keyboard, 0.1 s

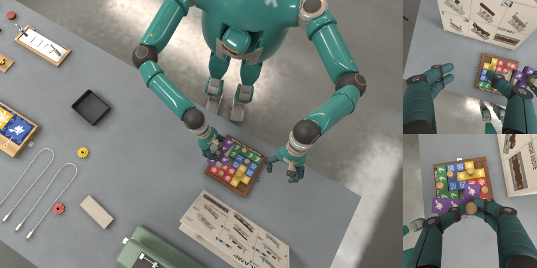R 67 1142 250, 39 87 -30, -61 0 -80, 11, tips 0 -13 145, 12 14 146, -12 15 146. L 276 1006 144, -9 92 -37, -94 5 33, 59, tips 0 39 145, 12 -38 146, -12 -38 146. Base. Camera 1283, 0 96 27, 100 0 0

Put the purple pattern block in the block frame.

R> d7 f6 w1 q4 x11
